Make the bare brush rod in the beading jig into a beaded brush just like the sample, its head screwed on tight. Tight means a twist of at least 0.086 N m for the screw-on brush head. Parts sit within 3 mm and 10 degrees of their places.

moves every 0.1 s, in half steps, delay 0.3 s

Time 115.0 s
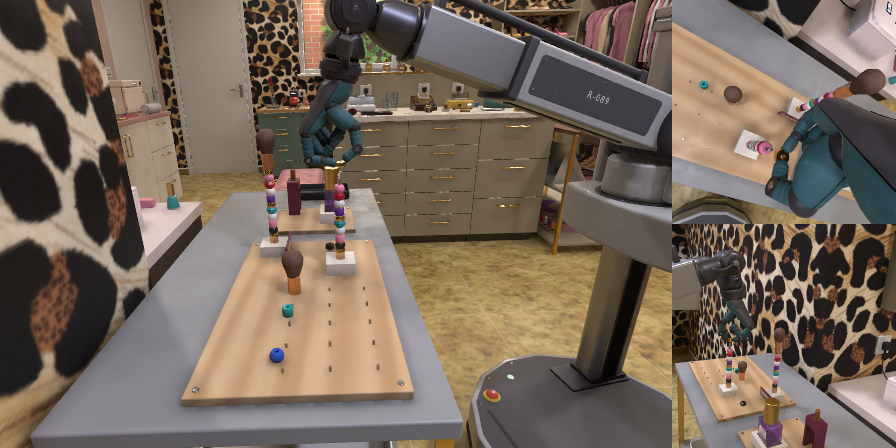C520 R504534410543590491412544520000t518533605i519558603m507533571r492529565l482531558e531484416

R496504493
R496508495
R498510499
R498512501
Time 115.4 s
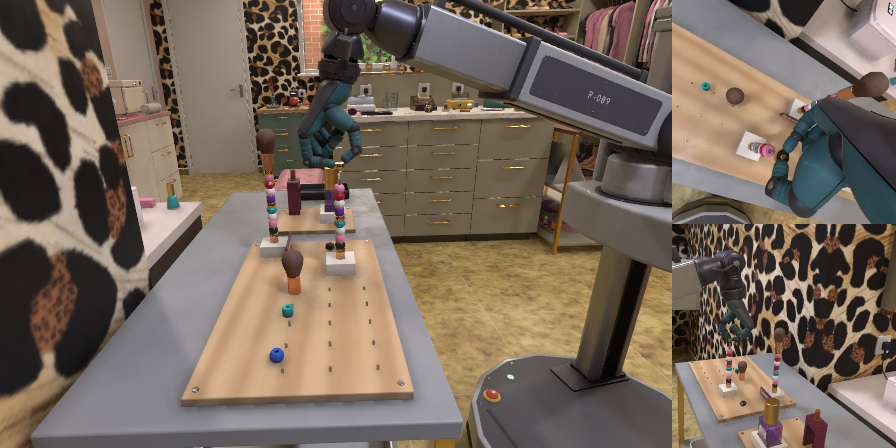C520 R503535408543590491412544520000t518533605i519558603m507533571r492529565l482531558e530485415

R499512502
R498510501
R498510501
R498510501
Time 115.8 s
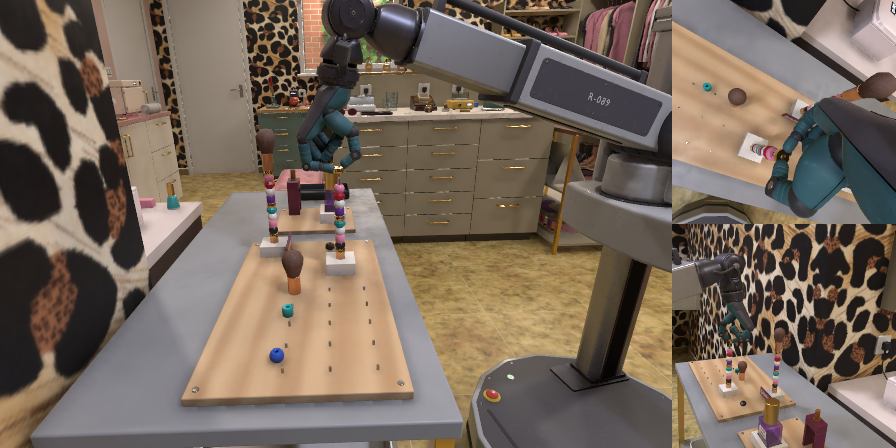C520 R503537408543590491413544520000t518533605i519558603m507533571r492529565l482531558e530487415

R499512502
R499512502
R498510501
hold
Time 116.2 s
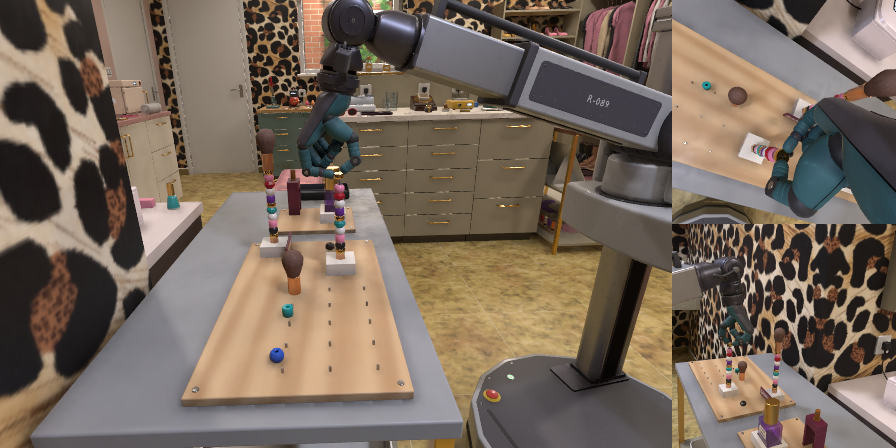C520 R503539408543590491412544520000t518533605i519558603m507533571r492529565l482531558e530488415

hold
Rt500502499i501496498r500500498
hold
Rt500501500i500498501m500500501
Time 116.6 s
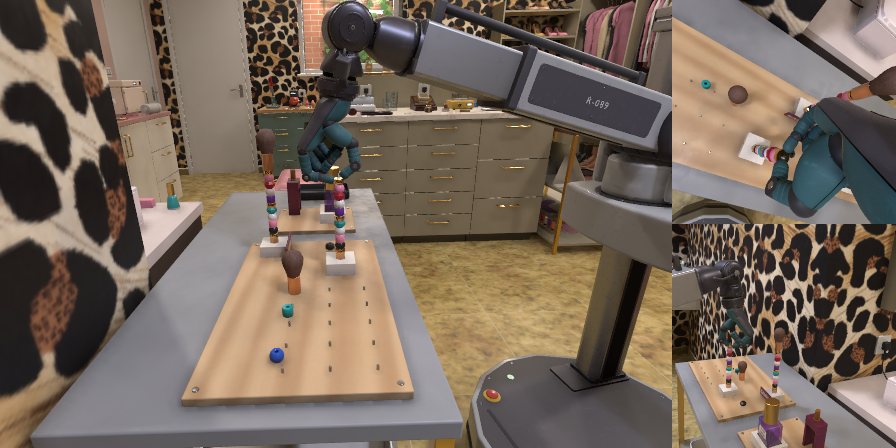C520 R503541408543590491413544520000t518533605i519558603m507533571r492529565l482531558e530490415

Rt500495506i499508511m500501508r500500499
Rt500481513i498525517m498515535r500500503l501500502
Rt498467515i501539514m497553549l500501504
Rt497465510i503536505m498562539r499502509l500501509
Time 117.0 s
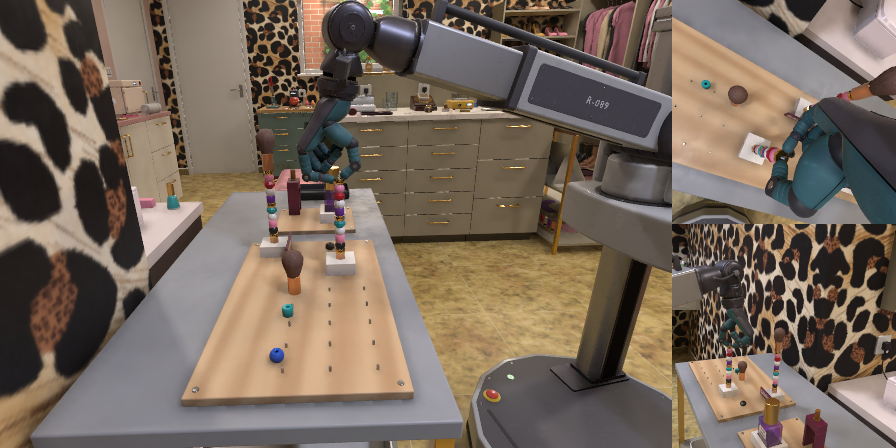C520 R503540408543590491413544520000t518532606i519558604m507533572r492529565l482530558e530489415

Rt500480504i505521499m501553515r499502507l500501507
Rt501488500i504508499m503525502r499502505
Rt499495499i503503499m502512499r500501503l500501502
Rl500501502
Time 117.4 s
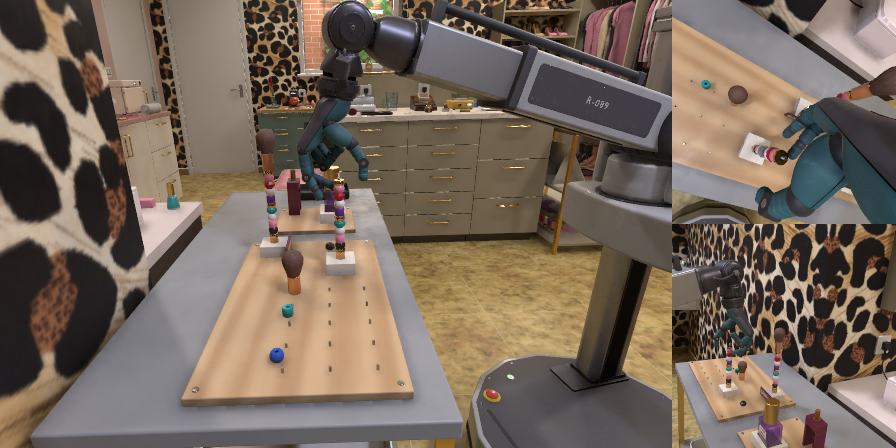C520 R503540408543590491413544520081t516497623i520599620m504586624r492530572l482531564e530489415

R498488501498496501500t498503500i501497501m500497500r500500503l500501504
R495468497497488505500t499507500i500494502m500491500r500500502
R486452494497480509500t500510500i500491503m500489500
R477446486497472511500t500511500i500490503m500490500
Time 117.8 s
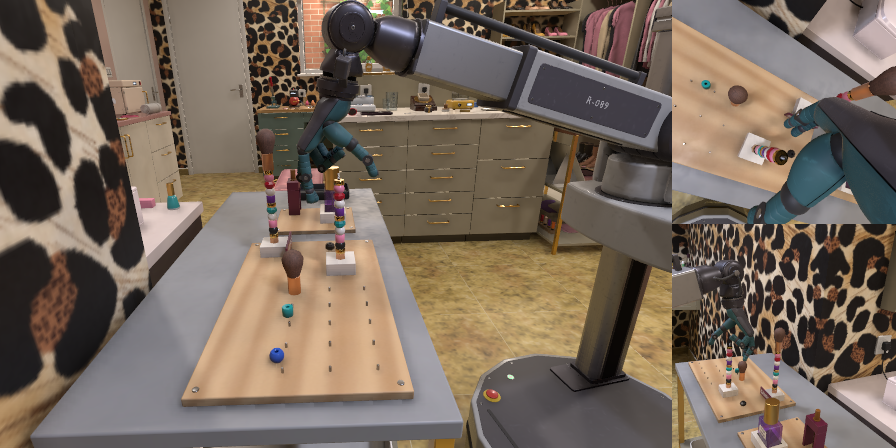C520 R503540408543590491412544520093t515490622i524604619m506604623r491531577l482532568e530489415

R468452482495468512500t500511500i500490502m500490500
R465462479495466512500t500511500i500490501m500489500
R462474476493466512500t500510500i500489501m500489500
R461486474494468514500t500507500i500495500m500495500
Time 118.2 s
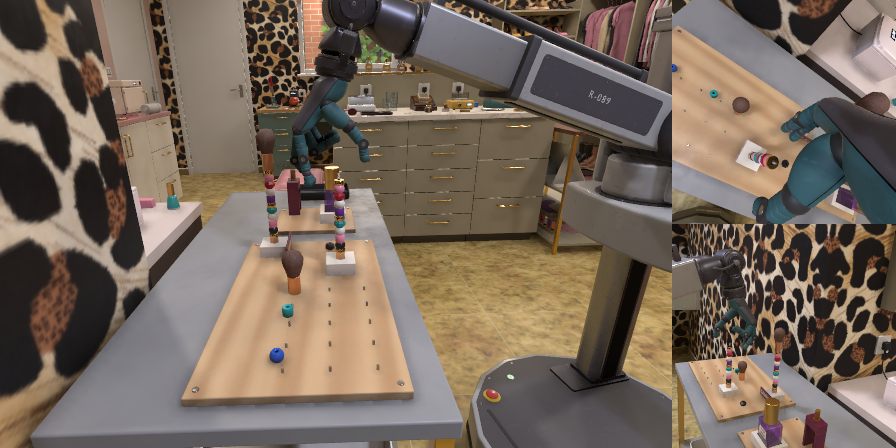C520 R499531406538592496408538504075t515502622i524593622m506591623r491531579l482532570e529480415

R461500474494468514500t500506500i500496500m500496500
R465512473494468514500
R469520474493468512500t500499500i500497500
R474526474494466514500t499500500
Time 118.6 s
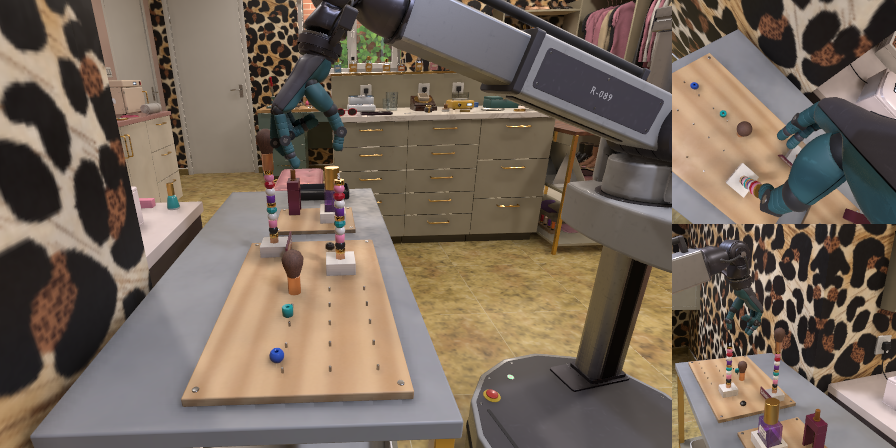C520 R491526401529596500406529480053t515514622i524582623m506580623r491531579l482532570e524478414

R479534477494466514500t500498500i500501500r500500499
R487540479494468514500t500505499i500498500m500497499r500499497l501500499
R494544479494468514500t500501500i500499500m500500499r500500499l500500501
R498548480493468512500t500504500i500498500m500498500r500500499l501500500
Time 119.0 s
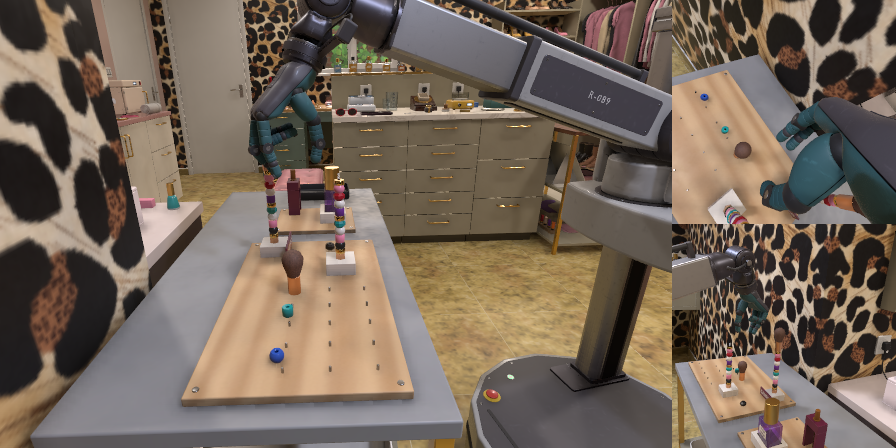C520 R485530395520598503412519457049t515515622i524579623m506578623r491531579l482532570e521484413

R503552482493466512500t500499500i500500499m500502500r500500501l500500501
R506558484496466514500i500501500
R508558485495470512500i500501500
R507556489495476510500
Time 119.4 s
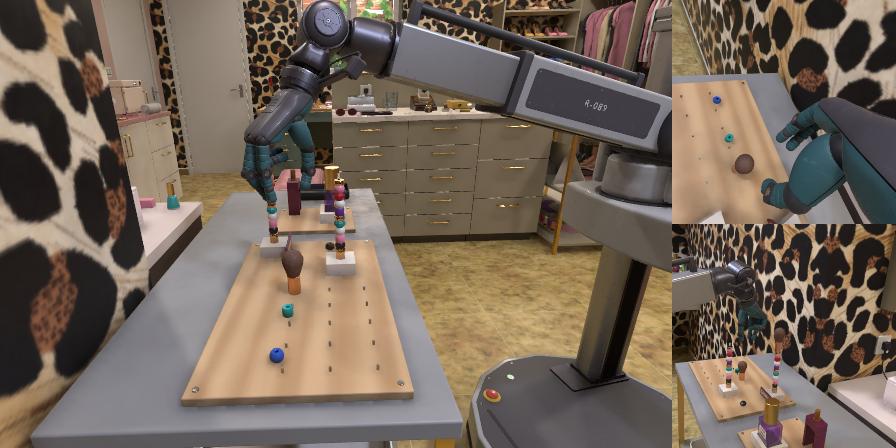C520 R483540391509600503423509437045t515518622i524578623m506577623r491531578l482532570e521494414

R505542496495486506500r500500499
R500520500499494502500
hold
hold
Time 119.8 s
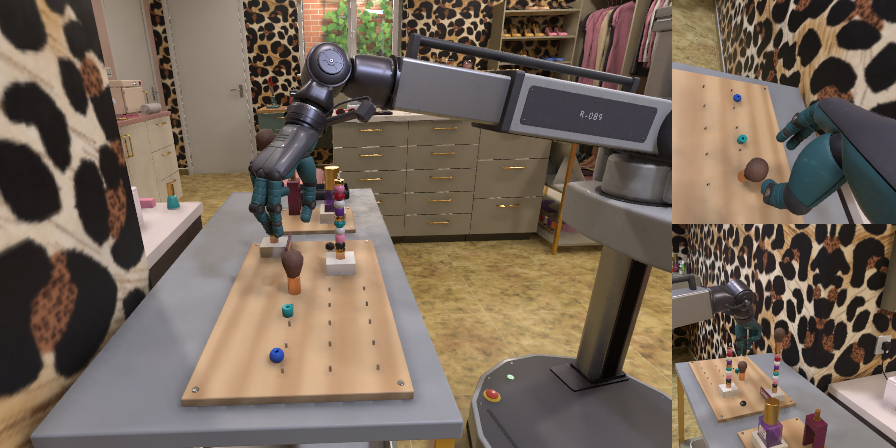C520 R484551388501600501437501422048t515517622i524579623m506579623r491531579l482532570e523505415

hold
hold
R500512500
R500526500
R498536501
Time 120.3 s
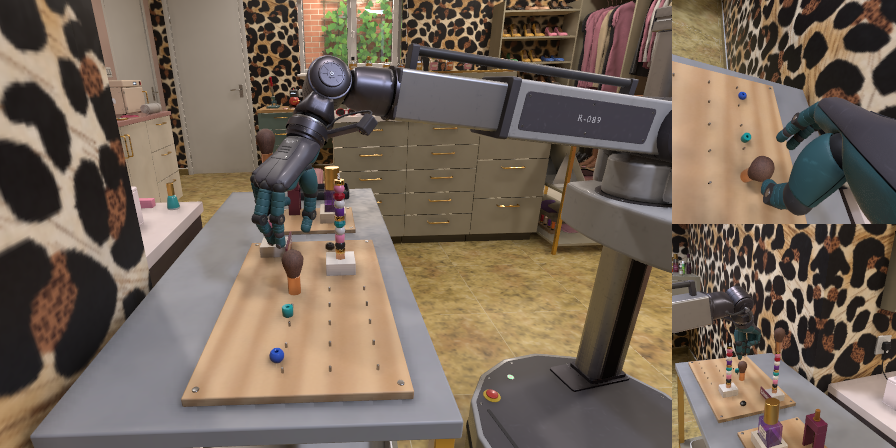C520 R484553388500600501438501422048t515516622i524579623m506579623r491531578l482532570e523506415

R499540502t500501500i500498500m500499500
R499536502t500504500i500495500m500495500
R500528500t500508500i500492500m500492500
R500516500t500510500i500490500m500490500
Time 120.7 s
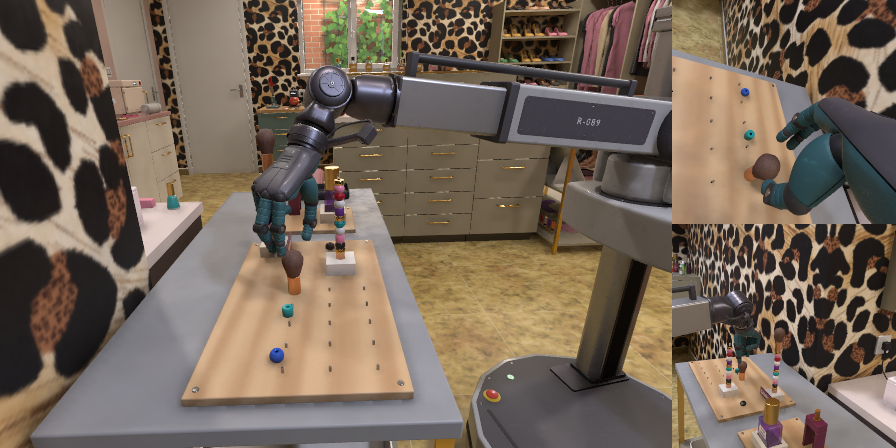C520 R484558388500600501438501422048t515516622i524579623m506579623r491531578l482532570e523511415

Rt500510500i500495500m500496500
Rt500503500i500495500m500495500
Rt500501499i500498499m500498499
Rt501508497i499494499m500494498r500499496l501500498
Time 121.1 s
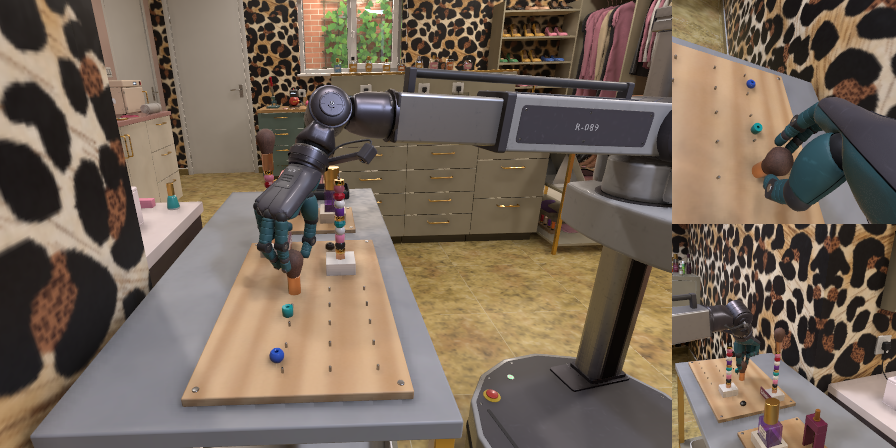C520 R484563388500600501438501422030t515525622i524569623m506570623r491531578l482532570e523515415

Rt502516494i499493498m500492497l502499496
Rt502517495i499493499r500499496
Ri499491498m500491497r500499496l502499496
R498498501r500499496l501499496
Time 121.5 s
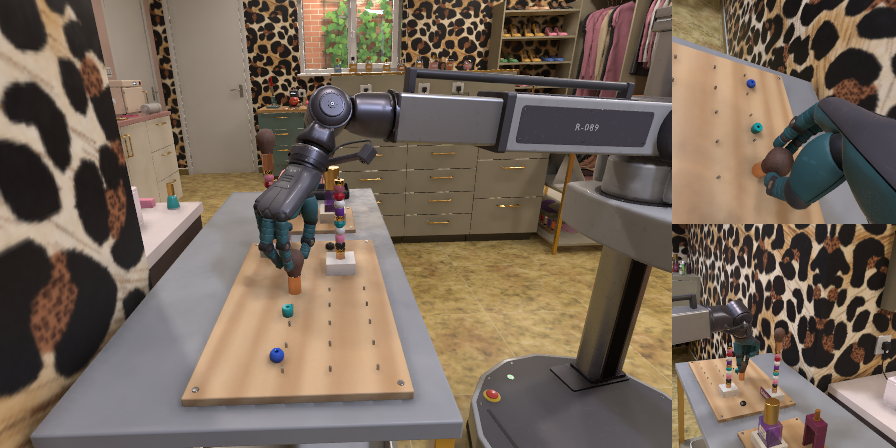C520 R484563388500600501438501422027t515526621i524567623m506568622r492531577l482532569e523514415

R498488501r500499496l501499496
R499474502r500499496l501500496
R500454506t501516495r500499496l501500497
R502434512r500499496l500500498
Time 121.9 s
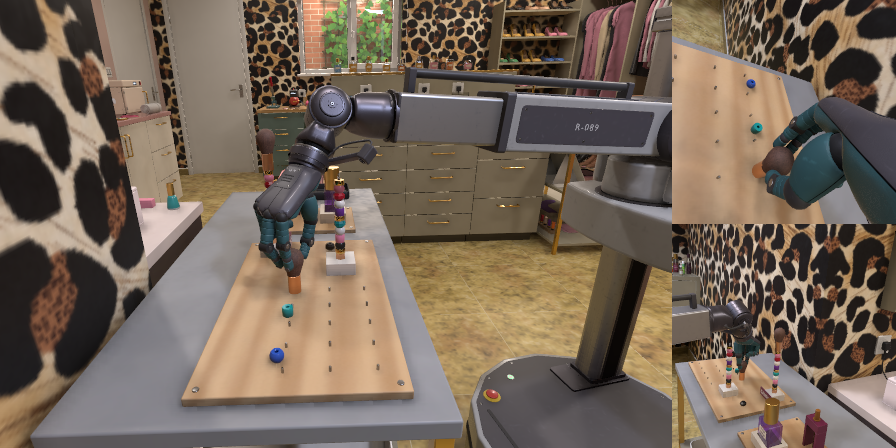C520 R484563388500600501438501422026t515527621i524567623m506568622r492530572l483530563e523514415

R502414522r500499496l500500498
R506402534
R511398543r500500496l500501499
R517398549
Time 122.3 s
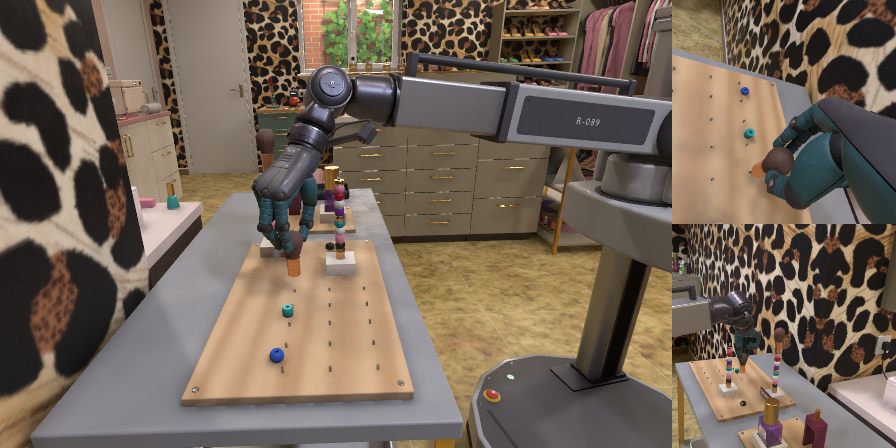C520 R485552389500600501438501422026t515527621i524567623m506568622r492528568l483530559e523503417

R528404552
R539412553
R546432549
R545452545
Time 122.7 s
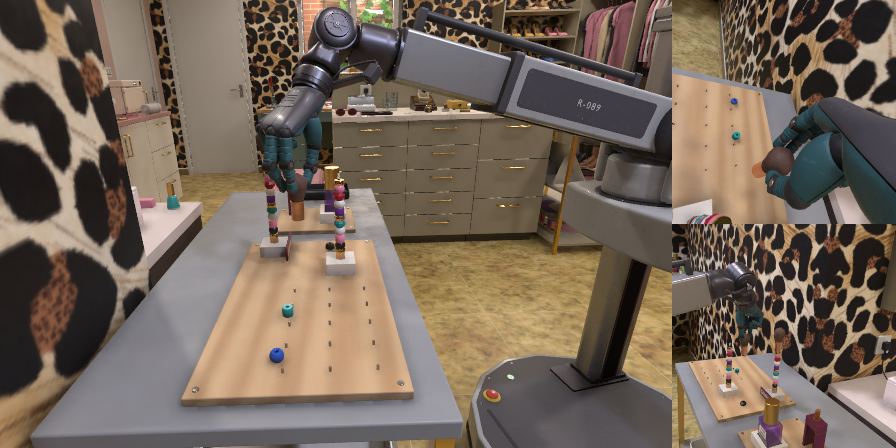C520 R488531398500600501438500422026t515527621i524567623m506568622r492528565l483531557e527485425

R534480531
R520500519
hold
hold
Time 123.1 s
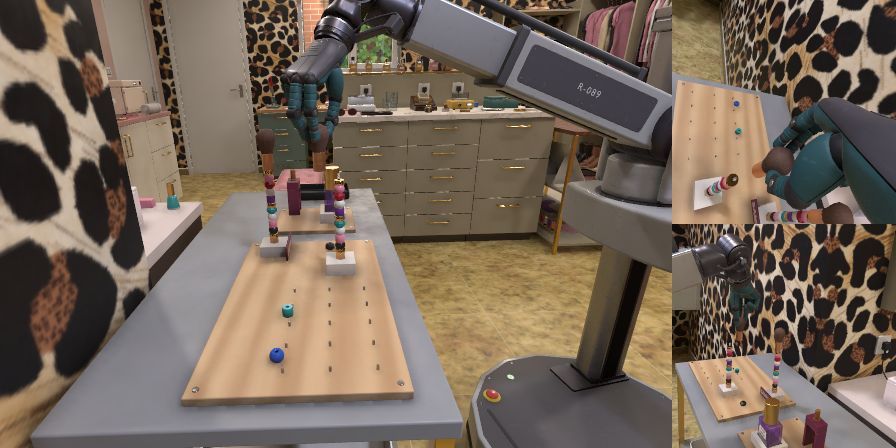C520 R497517408500600500438500422026t515527621i524567623m506568622r492528565l483531557e535476433

R498502501
hold
hold
R502500499
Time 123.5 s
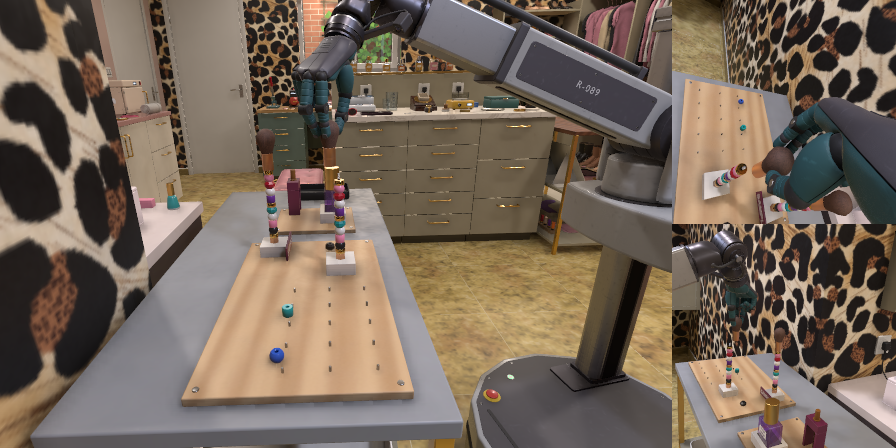C520 R499518409500600501438501422026t515527621i524567623m506568622r492528565l483531557e536477433

R507500496
R509500495
R509502495
R507502496
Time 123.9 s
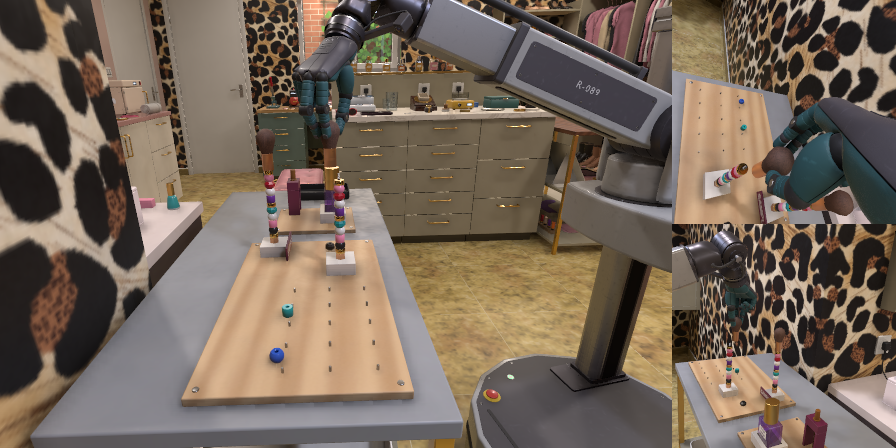C520 R500518408500600501438501422026t515527621i524567623m506568622r492528565l483531557e537477433

R507502496
R507504496
R505508496
R504510499
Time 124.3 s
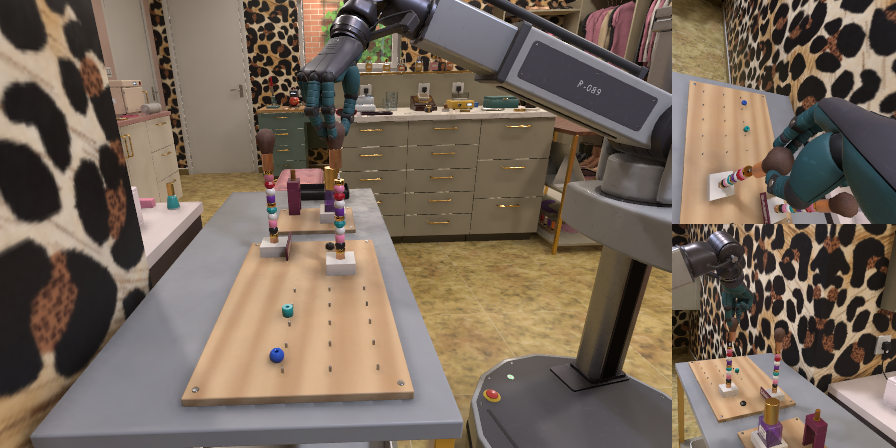C520 R502519408500600501438501422026t515527621i524567623m506568622r492528565l483531557e539477432

R500512500
R498512501
R498512501
R498512501
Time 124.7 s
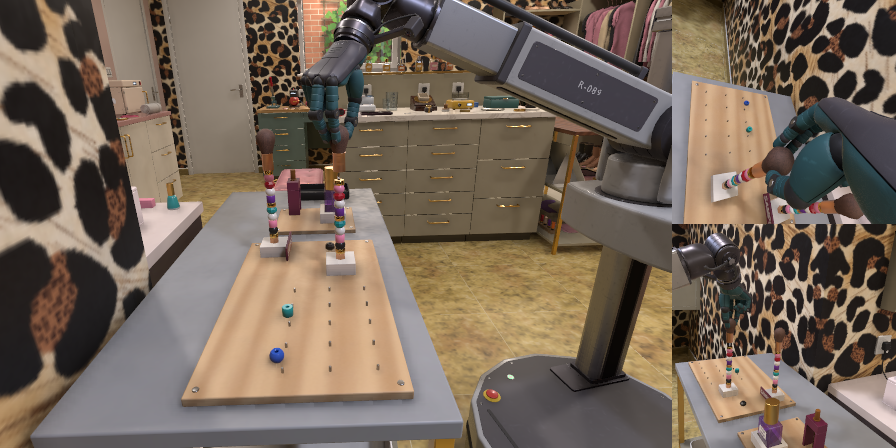C520 R503521407500600501438501422026t515527621i524567623m506568622r492528565l483531557e540479432

R498510501
R498506501
R498500501
hold
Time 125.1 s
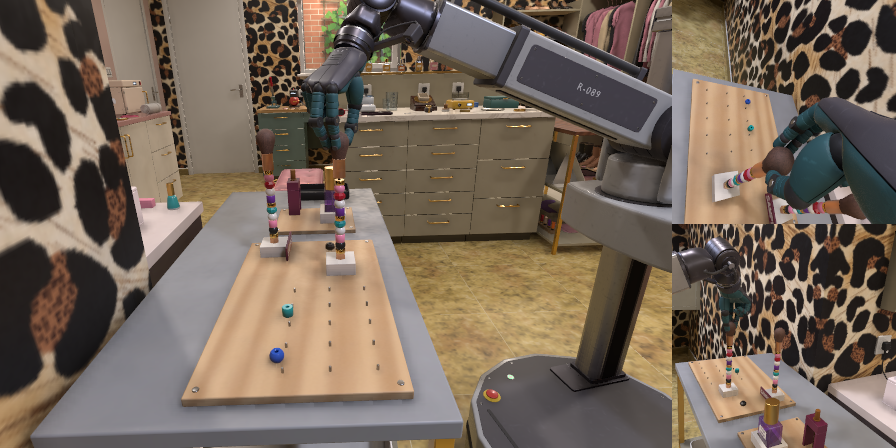C520 R503523407500600501438501422026t515527621i524567622m506568622r492528565l483531557e540481432

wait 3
Rt503516495m499491497r500501498l501500500
hold
R501500502500512500500
R501500504498528501500t502517495m500491497
R501500502498554501500
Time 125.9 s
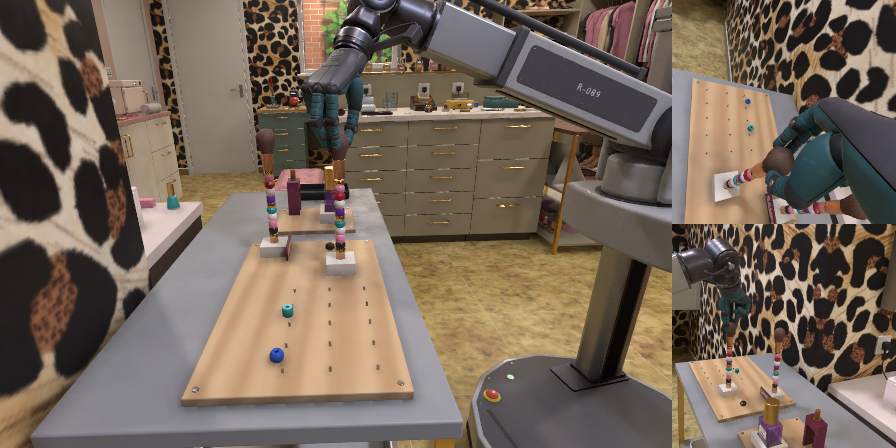C520 R503523407500600501438501422026t515527621i524567622m506568622r492529564l483531557e540481432

R499502502500580500500
R500502500500596500500
R500500500501604502500
R498500499502606501500
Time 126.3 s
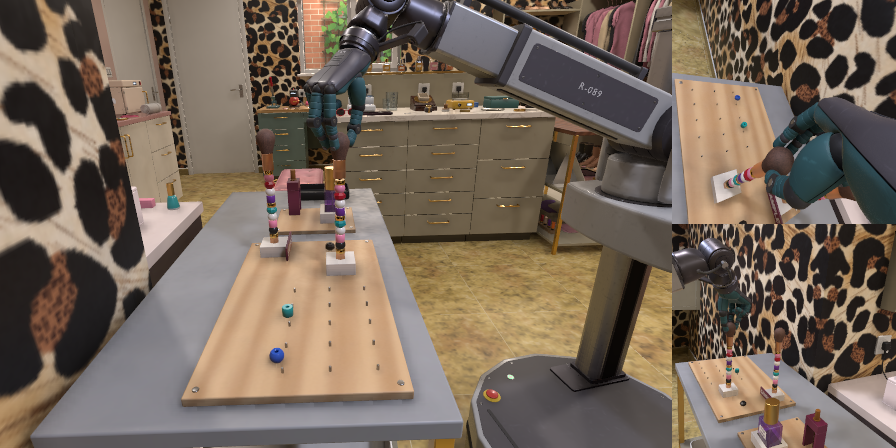C520 R503523407500600500419500442026t516527621i524567622m506568622r492529564l483531557e547481427

R498500499502608499500
R498500499502608499500
R498500501502606501500
R498500501502606501500
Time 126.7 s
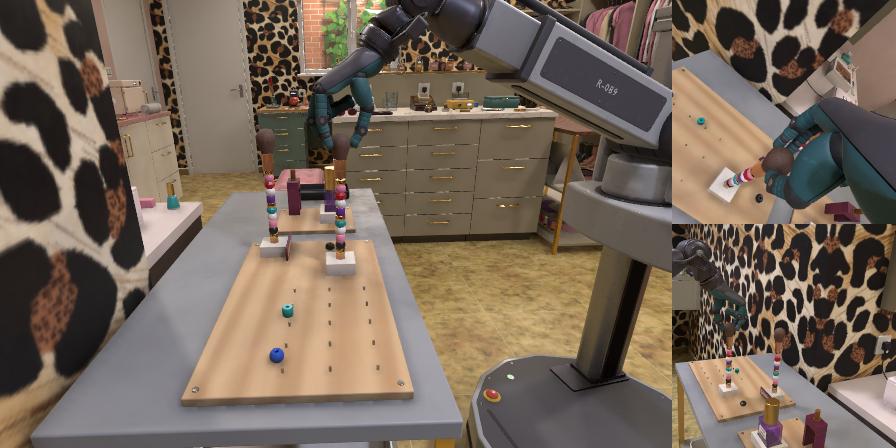C520 R503523407500600499401500512026t516527621i524567622m506568622r492529564l483531557e553481411

R498500501502608499500t501515496i499493499m500492498
R498500499501598498500t500506498i499497499m500497499r500500499
R498500499501582498500t500499500i500500499m500500499r500499500
R498500501501550498500i500501500m500500499r499500500
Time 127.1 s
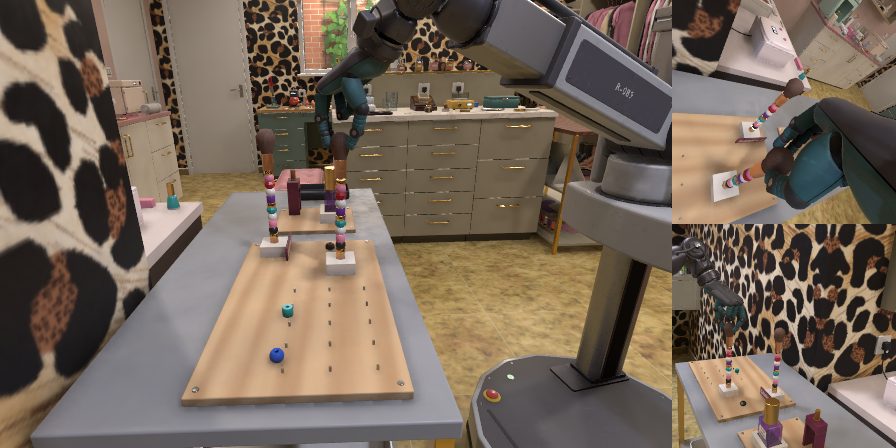C520 R503523407499600499437500578026t516527621i524567623m506568622r492529564l483531557e544481395

R498500501502516499500m500501500r500501500
R498500501500478500500t501500500i500501500m500501500r500501500
R498500501499446498500t501498500i500502500m500502500r500500499
R499500502499416498500t500497500i500503500m500503500
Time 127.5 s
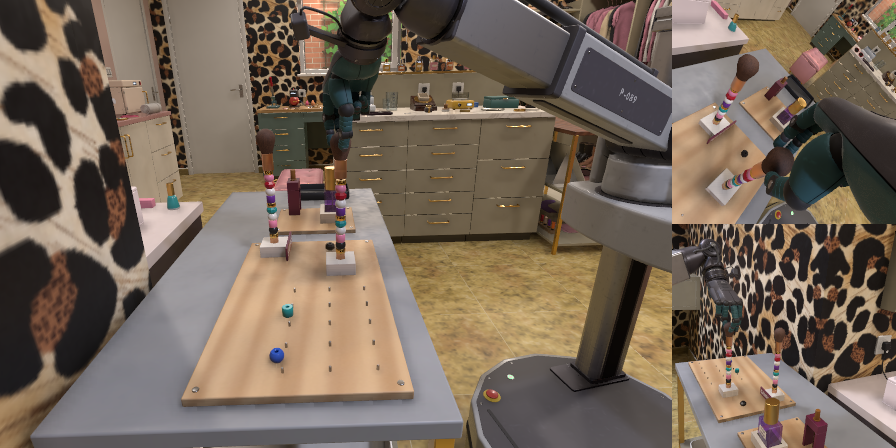C520 R503523407499600500480500598029t515525622i524568622m506569622r492529565l483531557e534480389

R499500502500396500500m500502500
R501500502500388500500i500502500m500502500r500500503l499501504
R501500502500386500500t499499500i500502500r499501506l499500505
R499500502499384502500l500500509
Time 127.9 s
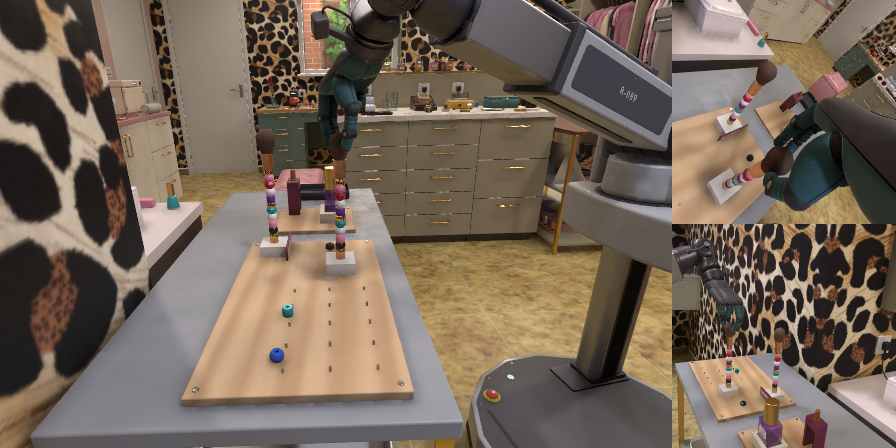C520 R503523407501600500440500580034t516523622i524571623m506572622r493529565l483531557e546481397

R499500502499382502500l500500505
R499500502498386501500i500501500r500501503
R497500503498386501500r500501503l500501502
R497498503496386501500l500501503
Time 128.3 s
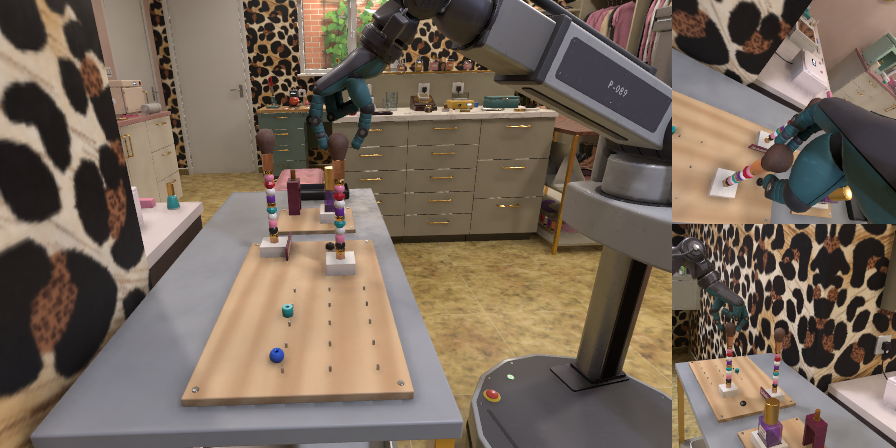C520 R503523407501600501401501510037t515522622i524573623m506573622r492530571l482531563e553482415

R497498503496392499500r499501505l500501506
R496498501498424499500t500504500i499497500m500497500
R496496501498464499500
Rt500504500i500497500m500497500
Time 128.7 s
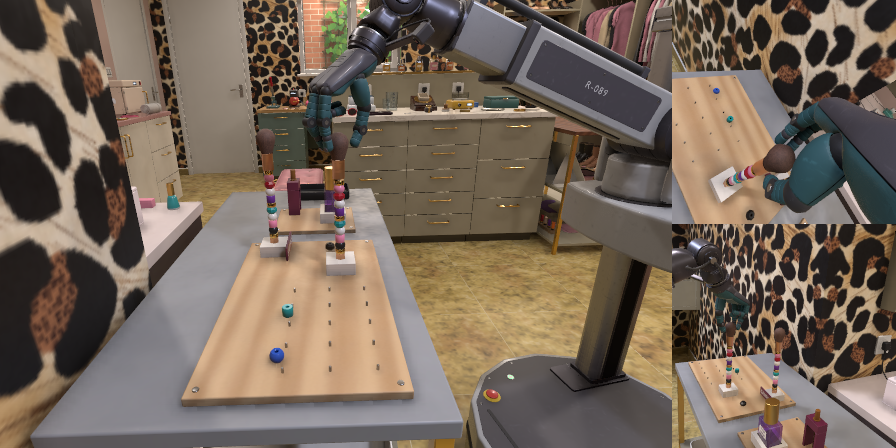C520 R503523407500600501424500435037t515521622i524574623m506573622r492531574l482532566e543481430

R500498500500504500500t500503500i500497500m500497500
R500500500500538500500t500503500i500497500m500496500
R498500501500578500500t500498500i500497500m500501500
R498500501500604500500t500505499i500499500m500499500
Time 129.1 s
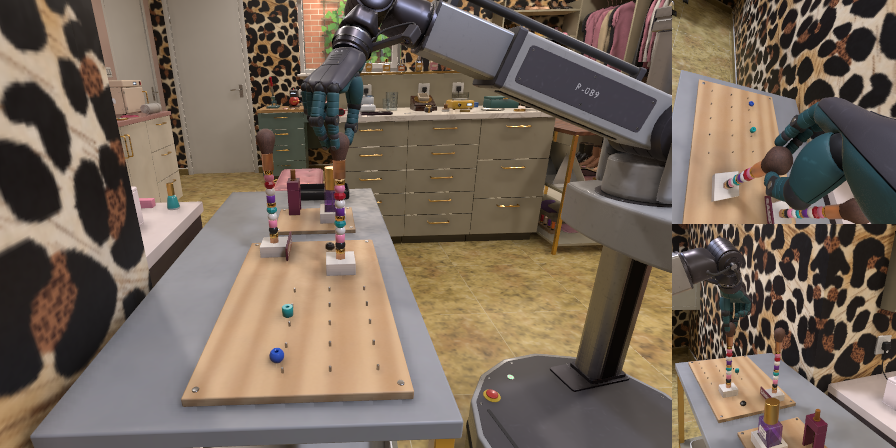C520 R503522407500600500442500419031t515525622i524571623m506571622r491532578l482532570e539481433

R500500500500612500500t501513496i499497499m500495498r500499496l501500497
R500500500501614502500t502519494i499493498m500490497l502499496
R498500501501616502500i499492498r501499496
R498498501502616501500i499492499m499489497r500499496l502500496
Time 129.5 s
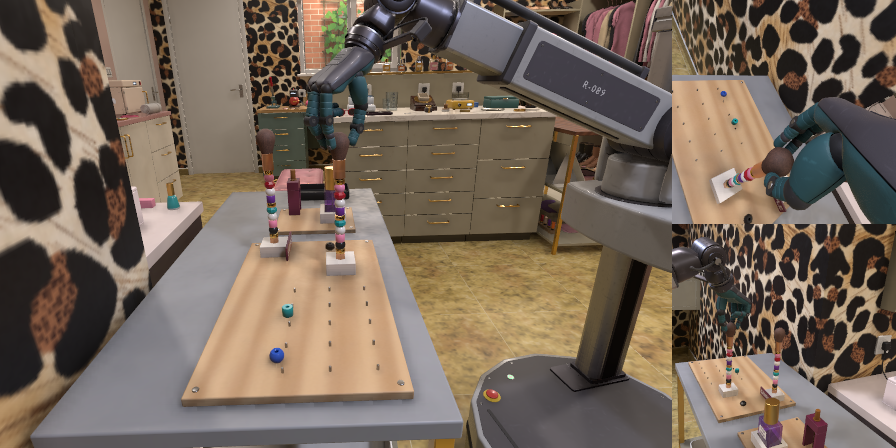C520 R503522407501600500404501472028t515527621i524569623m506570623r491531578l482532569e551481422

R498498499502616501500r500499496l502500496
R498498499502616501500r500499496l501499496
R496498501502616499500t501514496i499494499m500491497l501500497
R496498501502606499500t500506499i500497500m500496499r500500499l500500501
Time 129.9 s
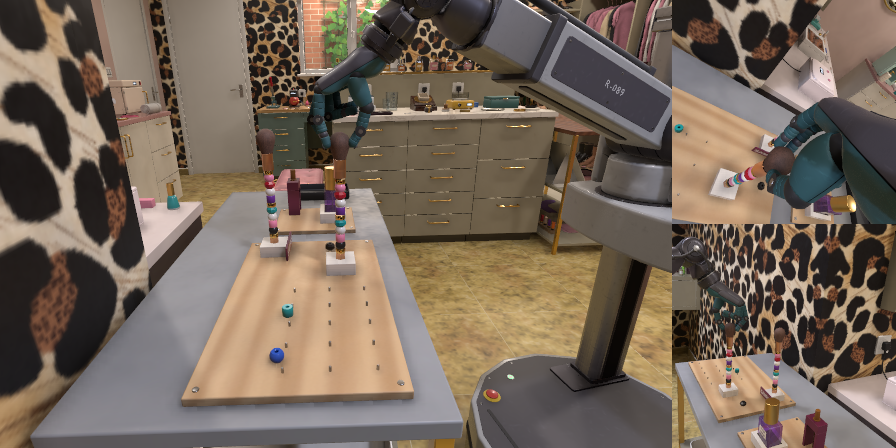C520 R503523407501600499409501542026t515528621i523568622m506570623r492530573l483531564e551481404

R498498501502590499500t500499500i500501500m500501500r500501502
R498498501502556499500
R498498501501518498500i500501500m500501500
R498498501501478498500t501500500i500501500
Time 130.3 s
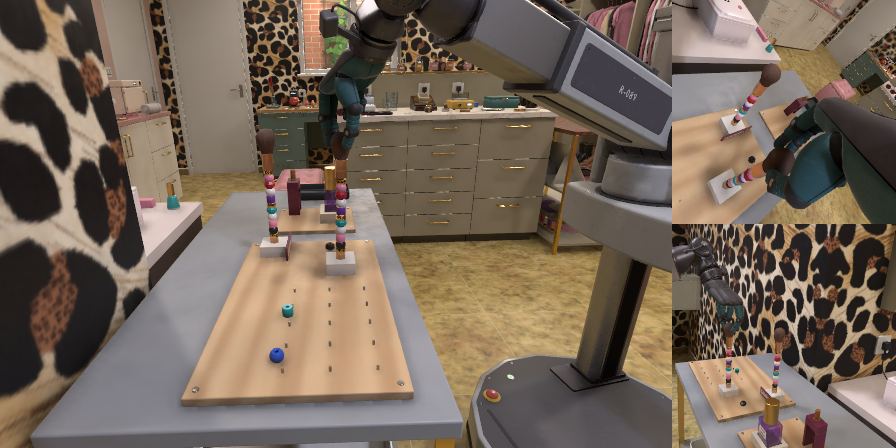C520 R503522407499600499465500594028t515527622i524568623m506570623r492530571l483531562e537480390

R499500502499446498500t500498500i500502500m500502500
R499500502500416500500i500502500m500503500
R499500502500396500500
R501500502500386500500t500498500i500502500m500501500r500500502l500500503
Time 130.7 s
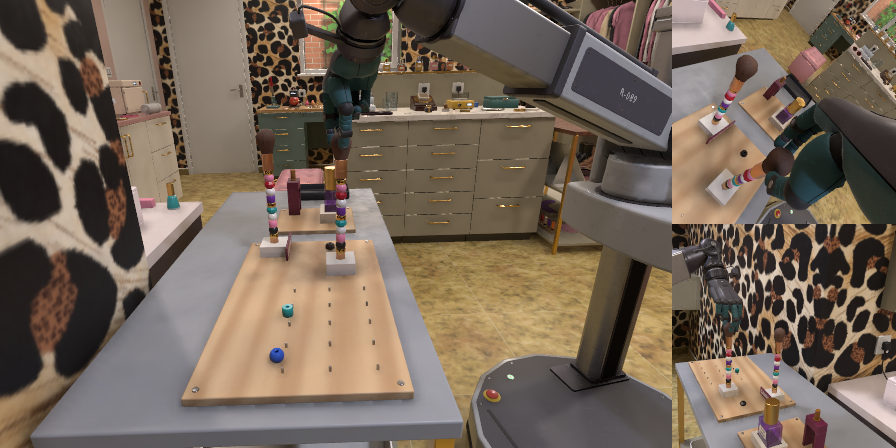C520 R503522407500600500469500595031t515525622i524570623m506572623r492530573l483531563e538480391

R499500502498384501500
R499500502499384502500r500501503l499500503
R499500502499384502500t500499501i500501500m501500500l499500503
R499500502498386501500r500501502
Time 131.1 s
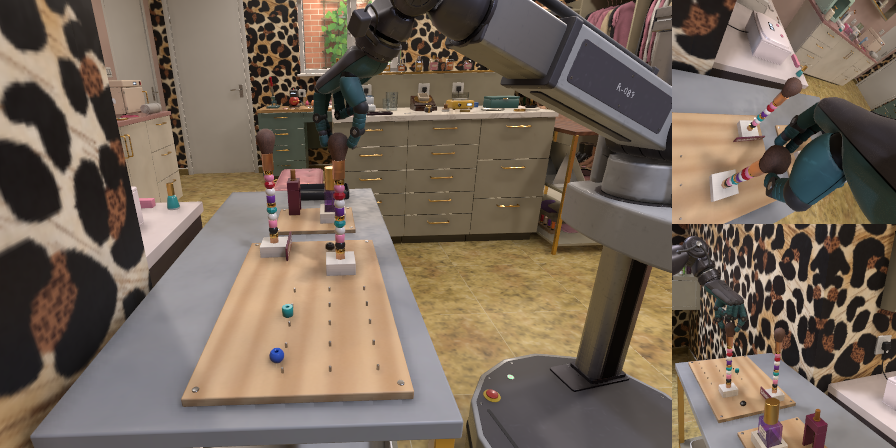C520 R503522407501600500413501549036t515523621i524572623m506574623r492530574l483531565e551481406

R497498503498388501500t500499500i500501500l500502504
R497498503496422501500l500502503
R497498503496466501500
R498500501498492501500
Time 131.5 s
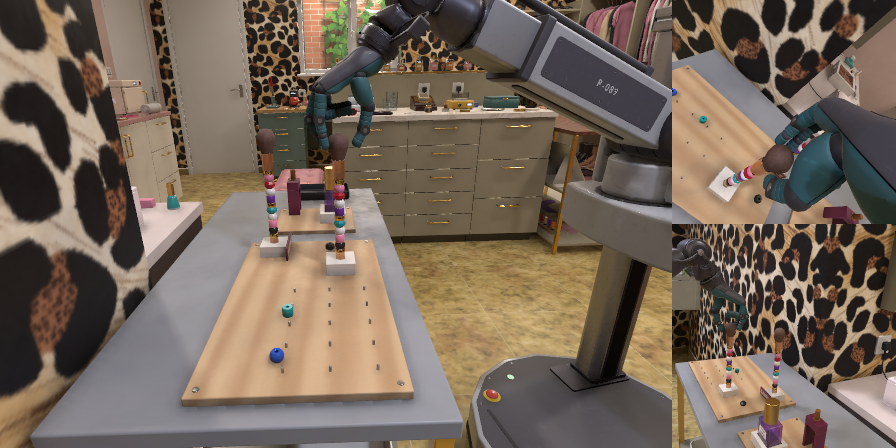C520 R503522407501600501405501470037t515522622i524573623m506574623r492532577l482531568e550481424

hold
R498500501499498498500
R499500502499466498500
R499502502500428500500t500501500i500499500m500498500
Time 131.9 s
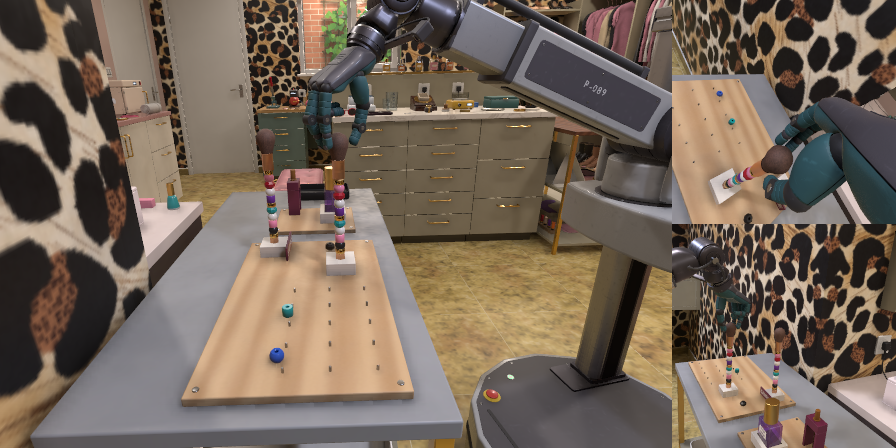C520 R503522407499600500415500447038t515521622i524574623m507574623r492532578l482532570e548481427

R497500503500434500500t500504500i500496500m500495500
R496500501499464498500t500505500i500495500m500494500
R498500501499490498500i500495500m500495500
R498502501498504501500t500504500
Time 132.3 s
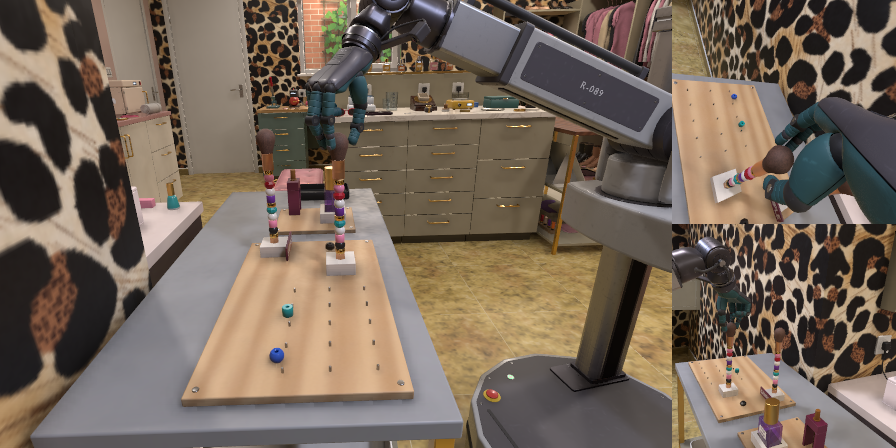C520 R503522407499600500436500423037t515522622i524573623m507573623r492532578l482532570e540481432

R498502501500538500500t500505499m500497499
R500502500500578500500t501513496i499495499m499493497r500499496l501499497
R500500500500604500500t502519494i499491498m499490496l501499496
R500500500500612500500r500499496l502499496
